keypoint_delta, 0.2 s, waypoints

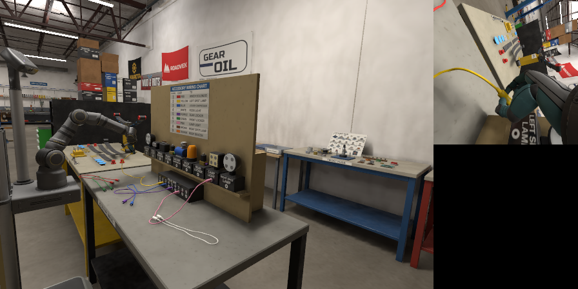R -595 337 1641, 23 92 31, -63 -10 77, 3, tips 15 28 90, 15 49 92, 5 37 53. Base. Camera 1383, 1 15 99, 100 -4 0

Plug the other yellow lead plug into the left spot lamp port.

R521502505484505495489506488t502515492i503485490m500500500
